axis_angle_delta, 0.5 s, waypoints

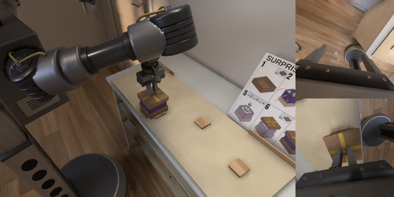R 443 -278 119, -1 1 -100, -98 18 1, 17. L 564 387 296, 0 0 -100, 0 -100 0, 110. Camera 27 -799 693, 44 59 -67, 74 -66 -10

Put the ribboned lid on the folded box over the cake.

right position: 0.0 -0.1 -0.5; rotation: -0.81 -0.59 -0.06 0.6; gripper: 3.5
left position: 0.0 0.0 0.0
